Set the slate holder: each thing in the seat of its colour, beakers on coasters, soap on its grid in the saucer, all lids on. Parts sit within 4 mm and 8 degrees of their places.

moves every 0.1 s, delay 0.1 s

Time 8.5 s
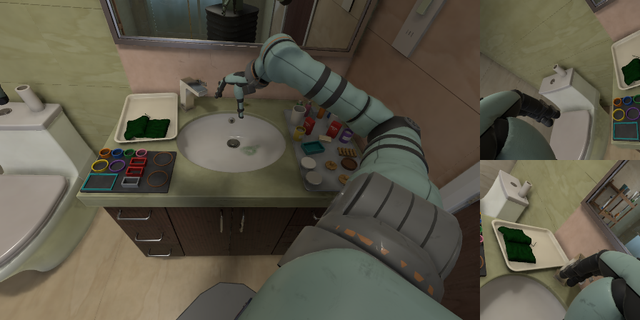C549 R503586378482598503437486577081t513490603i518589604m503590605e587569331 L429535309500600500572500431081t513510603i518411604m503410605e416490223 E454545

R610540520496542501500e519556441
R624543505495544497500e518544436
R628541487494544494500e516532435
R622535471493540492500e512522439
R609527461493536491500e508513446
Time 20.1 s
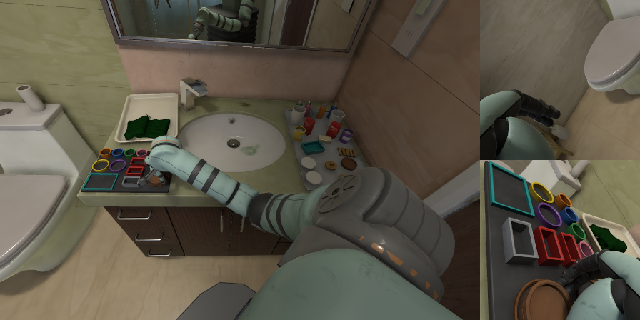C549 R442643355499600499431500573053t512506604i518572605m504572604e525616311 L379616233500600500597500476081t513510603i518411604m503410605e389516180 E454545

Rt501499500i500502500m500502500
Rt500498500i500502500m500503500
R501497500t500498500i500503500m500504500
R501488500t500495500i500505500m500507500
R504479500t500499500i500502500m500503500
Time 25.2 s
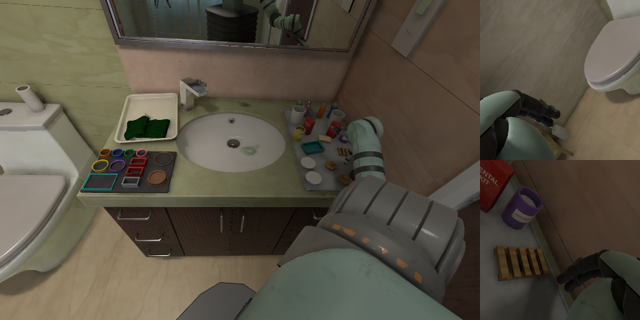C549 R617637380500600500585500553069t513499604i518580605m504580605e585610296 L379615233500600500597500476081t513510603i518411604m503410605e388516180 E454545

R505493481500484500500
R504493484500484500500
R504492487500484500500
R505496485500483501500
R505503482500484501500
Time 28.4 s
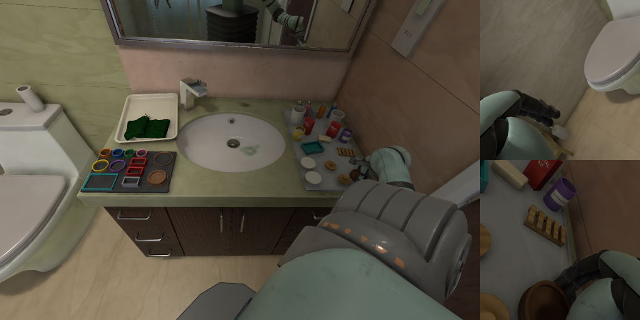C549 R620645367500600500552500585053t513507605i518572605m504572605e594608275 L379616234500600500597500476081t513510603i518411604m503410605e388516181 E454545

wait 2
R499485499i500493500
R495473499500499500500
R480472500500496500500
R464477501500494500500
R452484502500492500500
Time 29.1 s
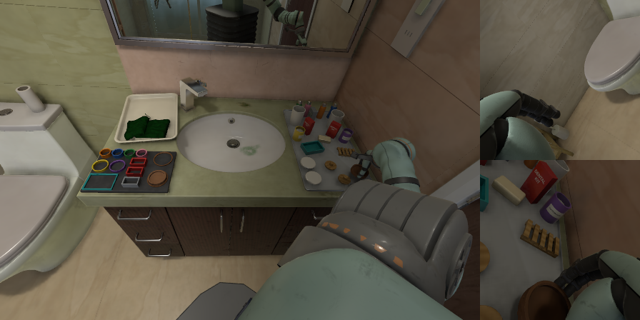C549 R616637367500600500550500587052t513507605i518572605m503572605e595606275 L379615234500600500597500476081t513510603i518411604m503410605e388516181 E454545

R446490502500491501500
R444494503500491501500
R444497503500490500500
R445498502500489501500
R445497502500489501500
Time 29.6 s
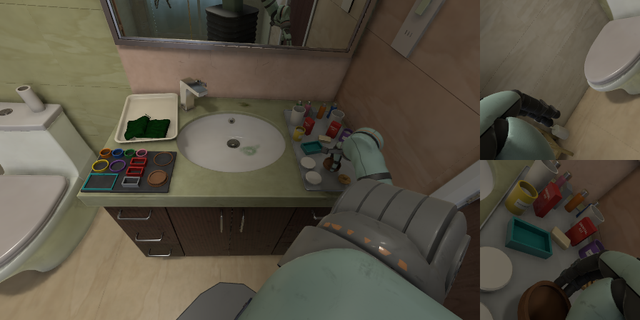C549 R587632369501600500535500594052t513507605i518572605m503572605e590611277 L379616234500600500597500476081t513510603i518411604m503410605e388516181 E454545

R445497502500489501500
R445498502500489501500
R445498502500489501500
R445497503500489500500
R445497503500489500500
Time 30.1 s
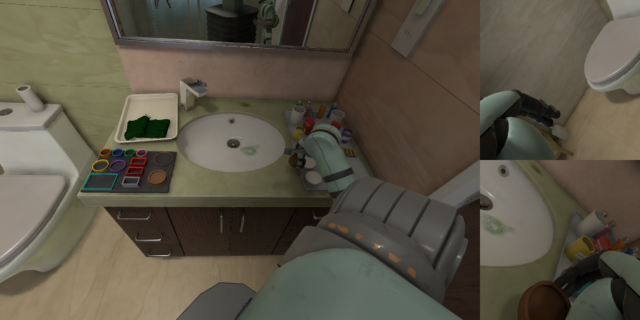C549 R557631370500600500514500599052t513507605i518572605m503572605e582616285 L379616234500600500597500476081t513510603i518411604m503410605e388516181 E454545

R446497502500488501500
R446497502500488501500
R446497502500489501500
R446498502499489501500
R445497502500488501500
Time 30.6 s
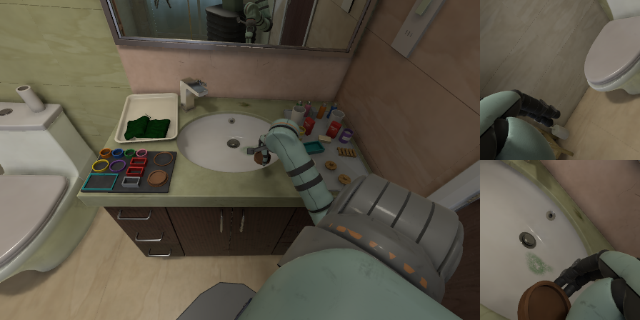C549 R526631372500600500493500600052t513507605i518572605m503572605e569619296 L379616234500600500597500476081t513510603i518411604m503410605e388516180 E454545

R445497502500488501500
R446497502500489500500
R446497502500489500500e472496522
R446497503500489501500
R446498503500489501500
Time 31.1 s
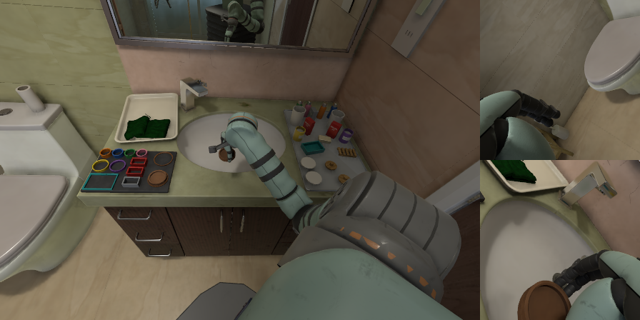C549 R496630374501600500471500596052t513507605i518572605m503572605e552619308 L379615233500600500597500476081t513510603i518411604m503410605e388516180 E454545

R446497502500489501500
R446498502500490501500
R446499502500490501500
R446501502501490501500
R448504503501491501500
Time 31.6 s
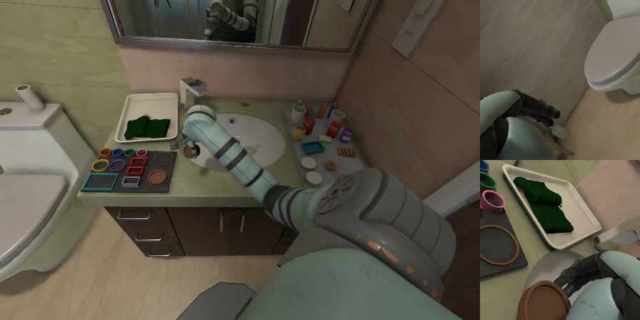C549 R465630375501600499453501588052t513507605i518572605m503572605e534613317 L379615233500600500597500476081t513510603i518411604m503410605e389516180 E454545

R454508502500493501500
R462511502500494502500
R476515501500495502500t500510500i499493500m501497500
R489517500
R497511500500499501500
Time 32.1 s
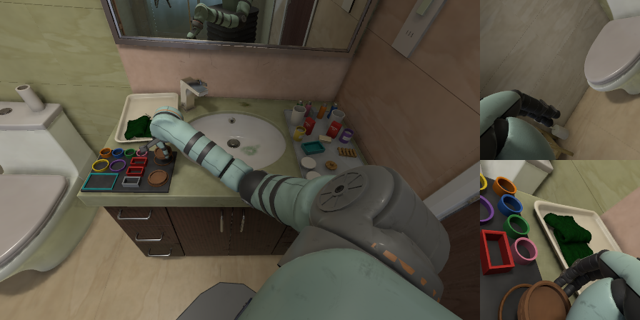C549 R442636377501600500442500581052t513507605i518572605m503572605e519607322 L379615233500600500597500476081t513510603i518411604m503410605e389516180 E454545

hold
hold
hold
hold
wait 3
R502500500
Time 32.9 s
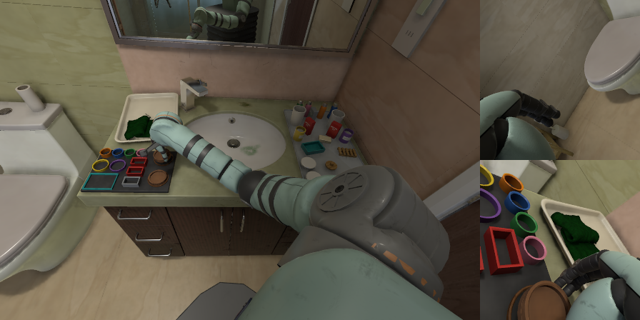C549 R441639377500600500441500581053t513507605i518572605m504572605e519607321 L379615233500600500597500476081t513510603i518411604m503410605e389516180 E454545

R502502501
R501503501499500501500
R501504500
R502504500
R501503500
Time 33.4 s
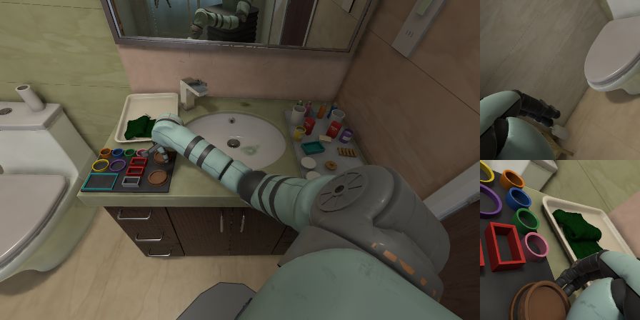C549 R441641377499600499441500581053t513507605i518572605m504572605e519607321 L379615233500600500597500476081t513510603i518411604m503410605e389516180 E454545

R501503500
R501503499
hold
hold
hold
Rt500507500i500496500m500498500
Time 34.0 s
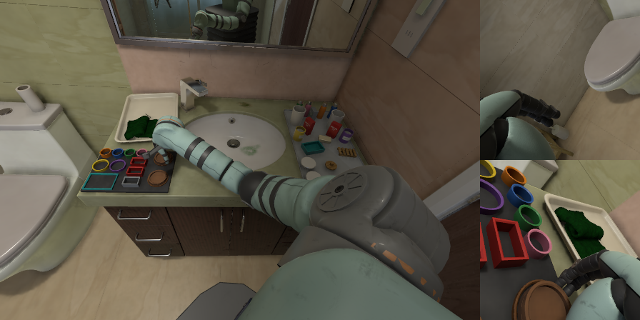C549 R441643377499600499441500581053t513506605i518572605m504572605e519607321 L379615233500600500597500476081t513510603i518411604m503410605e389516180 E454545

R501499500t500502500i500499500m500499500
Rt500499500i500501500m500501500
Rt500499500i500502500m500502500
Rt500498500i500502500m500503500
R501496499t500498500i500503500m500503500
R502488499t500496500i500504500m500504500
R504480500t500501500i500497500m500497500
R515477501500502500500t500503500
R528478503500503500500t500503500
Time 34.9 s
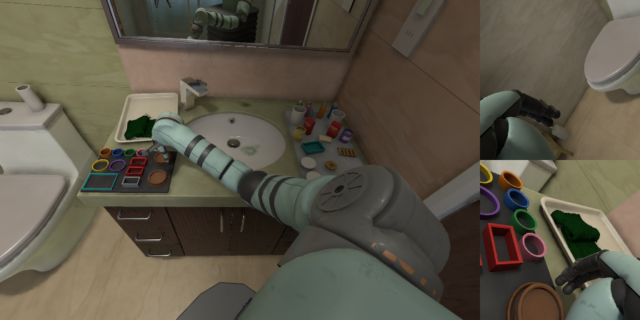C549 R442638377499600499441500581061t513502605i518576606m504576605e520607322 L379615233500600500597500476081t513510603i518411604m503410605e389516180 E454545

R540483504500504500500t500503500i500498500
R548489505500505500500t500501500e533508500
R553493506500505499500t500505500i500496500m500498500
R554496506500506499500t500499500i500501500m499500500
R554498506500506500500t500503500i500498500m500499500
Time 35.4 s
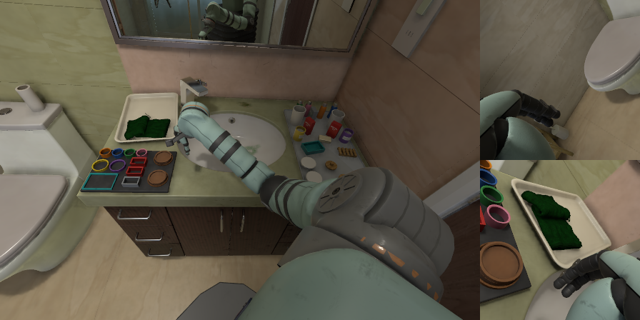C549 R464631380499600499447500585052t513507605i518571605m504571605e535611321 L379615233500600500597500476081t513510603i518411604m503410605e389516180 E454545

R554499506500506500500t500499500i500501500m500501500
R554499506499506499500
R554498505499507499500i500501500
R553498505500507499500
R553498506500507499500
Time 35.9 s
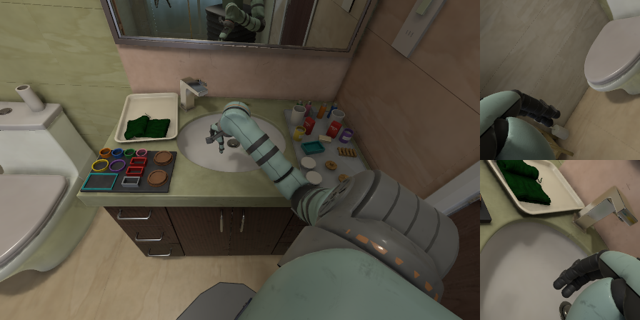C549 R493630383499600499458500591051t513507605i518571606m504571605e555613316 L379615233500600500597500476081t513510603i518411604m503410605e389516180 E454545

R553499506500506500500
R553498506500507500500
R553498505500507499500
R553498505500507499500
R553498505500507500500
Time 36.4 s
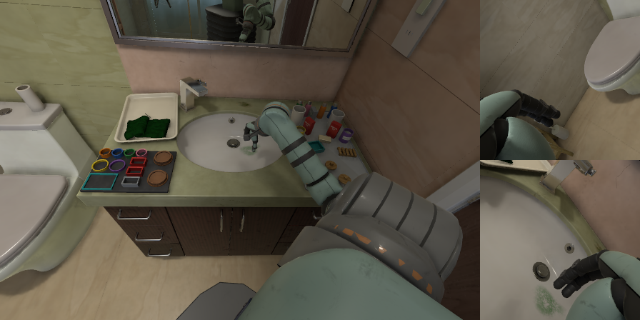C549 R522630387499600499470500595052t513507605i518571606m504572605e572611310 L379615233500600500597500476081t513510603i518411604m503410605e388516180 E454545

R553498505501507500500
R553499505501507499500
R553499506500507499500
R552498506500507499500
R552498505500507499500
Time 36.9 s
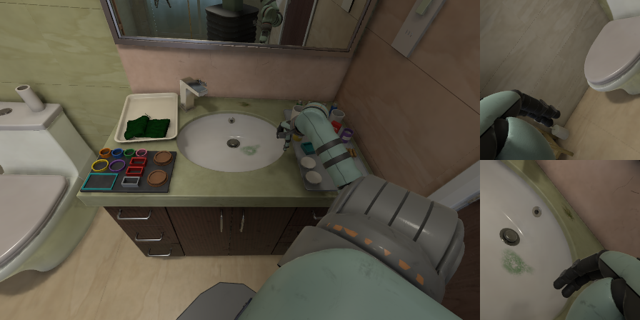C549 R552630390499600500483500598052t513507605i518571606m504572605e585607303 L379615233500600500597500476081t513510603i518411604m503410605e388516180 E454545

R552498505500506500500e512493493
R553498505500506500500e510493495
R553498505501507499500
R552498505501507499500
R552498505500506499500
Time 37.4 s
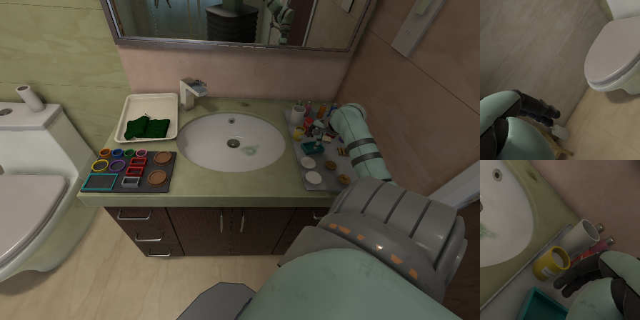C549 R580630393499600500495500600052t513507605i518571606m504572605e593602300 L379615234500600500597500476081t513510603i518411604m503410605e388516180 E454545

R552500505500506499500
R552502505500506499500
R550504504500505499500
R543508504501504499500
R535512503501504499500
